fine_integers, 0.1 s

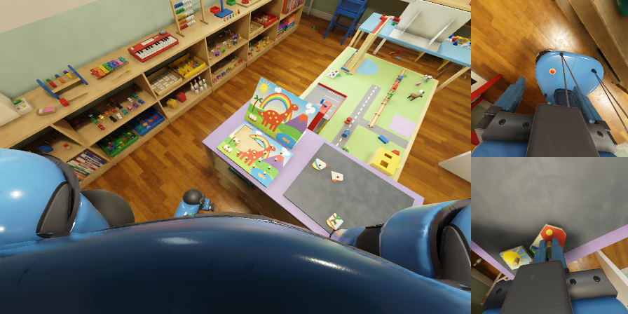R 185 -657 833, 0 0 -100, 55 -83 1, 12. L 216 190 727, 0 0 -100, 0 -100 0, 94. Base. Camera 93 6 1580, 46 5 -89, 11 -99 0
18509,-65689,83278,30033,9053,53,1242,21567,18971,72655,-31410,-1,4,9400,0,0,0

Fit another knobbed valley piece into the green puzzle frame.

19791,-63548,84449,30365,7867,50,20,21575,19001,72643,-31412,-1,-3,9400,8,14,2
